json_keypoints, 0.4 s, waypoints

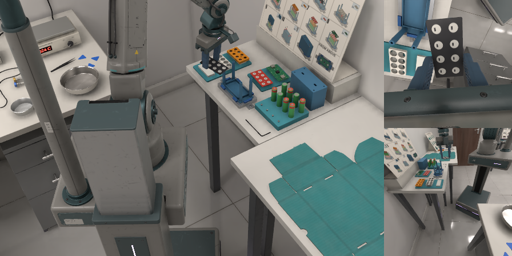R 429 -207 957, 7 8 -99, -76 65 0, 45. Base. Camera -835 -232 1899, 71 6 -70, 2 -100 -6
{"arm": {"points": [420.3, -216.4, 1076.1, 453.8, -227.7, 956.8, 403.8, -185.5, 956.8]}, "base": [0.0, 0.0, 0.000]}

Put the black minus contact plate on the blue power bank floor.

{"arm": {"points": [435.6, -295.3, 1057.5, 466.4, -314.9, 938.9, 434.4, -260.1, 938.5]}, "base": [0.2, 0.0, 0.000]}
